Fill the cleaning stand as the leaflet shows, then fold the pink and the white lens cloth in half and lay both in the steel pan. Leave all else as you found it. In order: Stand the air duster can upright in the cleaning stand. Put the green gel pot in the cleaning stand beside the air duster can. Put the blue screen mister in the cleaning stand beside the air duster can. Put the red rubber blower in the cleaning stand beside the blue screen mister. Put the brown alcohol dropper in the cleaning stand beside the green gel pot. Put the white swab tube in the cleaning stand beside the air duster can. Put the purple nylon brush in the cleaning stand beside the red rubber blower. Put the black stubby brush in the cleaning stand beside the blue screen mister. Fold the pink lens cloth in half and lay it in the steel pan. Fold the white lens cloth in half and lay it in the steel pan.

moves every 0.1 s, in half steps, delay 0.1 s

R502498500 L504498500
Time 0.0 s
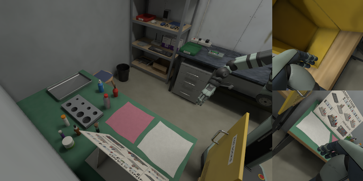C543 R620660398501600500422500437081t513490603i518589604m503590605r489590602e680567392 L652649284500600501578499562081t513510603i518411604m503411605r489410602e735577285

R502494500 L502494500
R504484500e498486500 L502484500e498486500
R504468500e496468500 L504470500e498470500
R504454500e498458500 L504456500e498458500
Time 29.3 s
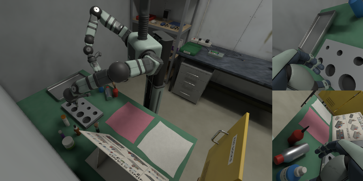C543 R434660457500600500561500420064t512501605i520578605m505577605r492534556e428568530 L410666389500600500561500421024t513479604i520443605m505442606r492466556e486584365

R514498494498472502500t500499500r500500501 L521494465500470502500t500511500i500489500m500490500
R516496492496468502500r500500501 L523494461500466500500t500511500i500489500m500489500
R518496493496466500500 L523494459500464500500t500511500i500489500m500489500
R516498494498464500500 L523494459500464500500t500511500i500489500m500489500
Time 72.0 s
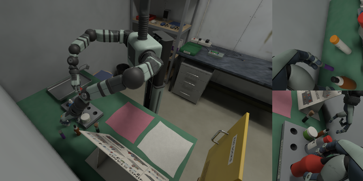C543 R405664419501600500513500401032t513518604i520563605m506563605r491536547e417602508 L414667356500600500599500511052t513492604i520428605m505428605r492466555e501583356

R441502476500538502500e505514466
R449506481500534500500
R441514478500522500500
R435528474500510502500
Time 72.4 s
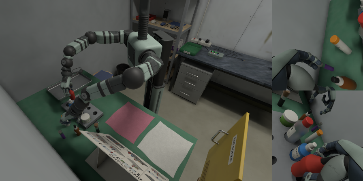C543 R391665413501600501488501401032t513518604i520563605m506563605r491536547e418603500 L415667356500600500599500511052t513492604i520428605m505428605r492466555e501583356

R451532481
R476532493498500502500
R494520502
hold
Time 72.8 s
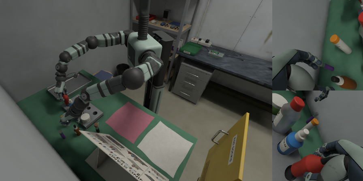C543 R382672409501600500486500401032t513519604i520563605m506563605r491536547e423607488 L414667356500600500599500511052t513492604i520428605m505428605r492466555e501583356

R504498506
hold
hold
hold
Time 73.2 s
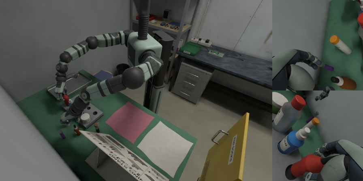C543 R382672409500600500486500401032t513519604i520563605m506563605r491536547e423608488 L415667356500600500599500511052t513492604i520428605m505428605r492466555e501583356

R504502504
R504506506
R504506506498500502500
R504506506
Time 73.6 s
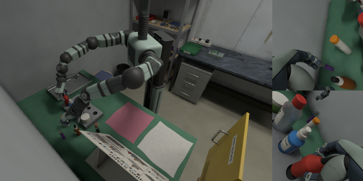C543 R382674410500600500486500401032t513519604i520563605m506563605r491536547e423608488 L415667356500600500599500511052t513492604i520428605m505428605r492466555e501583356

R506508506
R506508506498500502500
R506506506
R504506506
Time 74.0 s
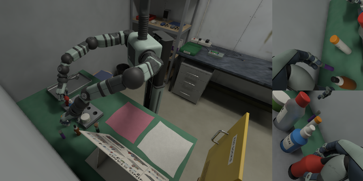C543 R383676410499600499486498401032t513519604i520563605m506563605r491536547e422609491 L415667356500600500599500511052t513492604i520428605m505428605r492466555e501583356

R502506502
R500508500
R500508500
R502508504
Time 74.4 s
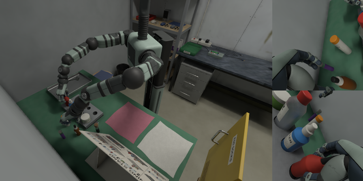C543 R382678410498600498486498401032t513519604i520563605m506563605r491536547e422610491 L415667356500600500599500511052t513492604i520428605m505428605r492466555e501583356

R504510506
R504510506
R502508504
R502508502
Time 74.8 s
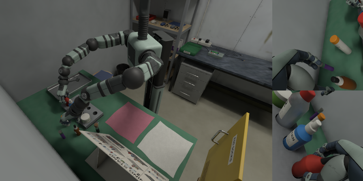C543 R382680410499600499486498401032t513519604i520563605m506563605r491536547e422612490 L415667356500600500599500511052t513492604i520428605m505428605r492466555e501583356

R504510502
R504510504
R502510504
R502508504
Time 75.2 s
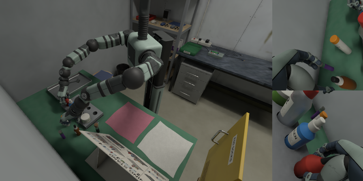C543 R382683410499600498486498401032t513519604i520563605m506563605r491536547e422613490 L415667356500600500599500511052t513492604i520428605m505428605r492466555e501583356

R504508504
R502498504
R502496504
hold
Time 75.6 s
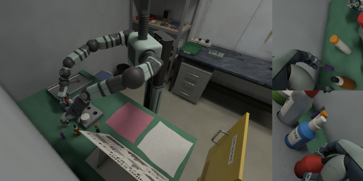C543 R382683410499600498486498401032t513519604i520563605m506562605r491536547e423614489 L415667356500600500599500511052t513492604i520428605m505428605r492466555e501583357

hold
hold
hold
Rt501504499i500498500m500498500 L504512504
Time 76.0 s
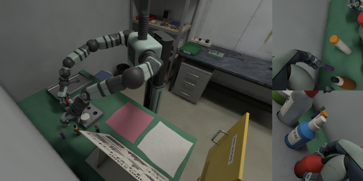C543 R382683410499600498486498401032t513519604i520563605m506562605r491536547e423614489 L415667356500600500599500511052t513492604i520428605m505428605r492466555e501583356

Rt500501500i500499500m500499500 L506528506
Rt500499500i500501500m500501500 L508546504
Rt500501500i500500499m500500499 L506556504t500498500i500501500m500502500
Rt500501500i500501500m500501500 L502560502t500495500i500505500m500505500
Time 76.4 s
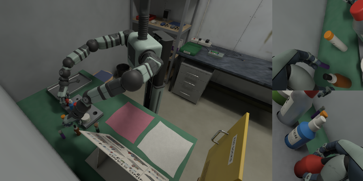C543 R382683410499600498486498401035t513517604i520564605m506563605r491536547e423613489 L416675357500600500599500511052t513492604i520428605m505428605r492466555e500586356

Rt500501500 L500558502
Rt500498500i500503500m500503500 L502546502t500499500i501500500m500501500
R504496504t500492500i500507500m500507500r500499502 L502532504t500494500i500502500m500503500r500500499
R504482504t500488500i500509500m500509500r500499504 L502514504t499500500m500501500r500500501
